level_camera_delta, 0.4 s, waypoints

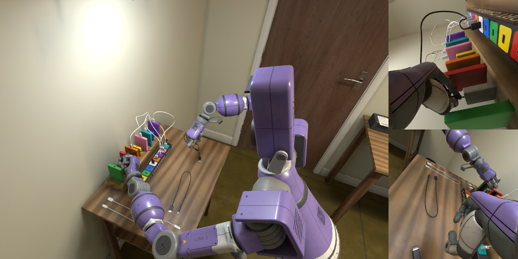R 74 929 914, -3 100 -2, -67 -4 -74, 10, tips 17 30 106, 18 65 108, 6 43 74, -10 40 66. L -276 907 755, -85 30 44, -39 21 -90, 0, tips 14 -44 122, 23 -58 126, 5 -53 125, -10 -43 56. Base. Camera 1049, 5 66 75, 100 -8 0

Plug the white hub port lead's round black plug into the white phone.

R498501500500500500501t500500500i500500500m500500500r500501499 L500519494497499499500t508463476i496527487m500520487r500501501 B500500500
